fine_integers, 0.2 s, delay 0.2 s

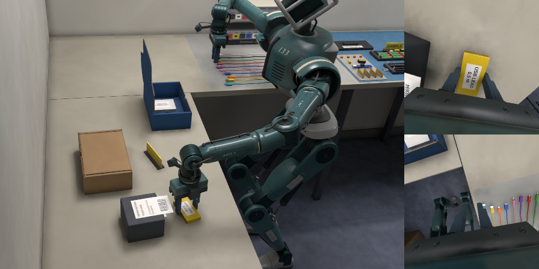R 299 -240 162, 0 0 -100, 1 -100 0, 26. L 539 503 16, 0 0 -100, -96 -29 0, 50. Base. Camera 792 1583 1105, -20 -79 -58, -98 19 8
29855,-24006,16185,31414,132,39,2610,53857,50325,1555,25203,-18726,2,4974,0,0,0

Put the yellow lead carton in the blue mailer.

29858,-24008,16180,31412,133,37,2610,53900,50286,2971,25183,-18732,-77,4560,4,-1,-2
